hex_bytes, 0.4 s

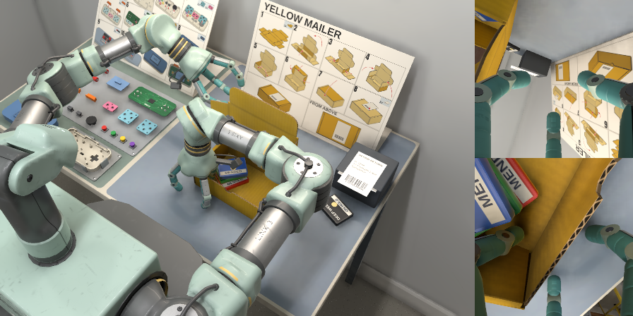R -99 995 708, -5 100 -6, -62 -8 -78, 77, tips 0 -45 146, 41 23 146, -41 24 146. L -20 874 930, 76 57 -31, -16 63 76, 60, tips 0 38 147, 33 -19 147, -32 -19 146. Base. Camera 1015, 0 78 63, 100 0 0

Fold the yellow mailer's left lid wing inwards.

7FF8018108008008007138007E38088008008008008008009507337C780980B806940800800800800800800800800800800800800
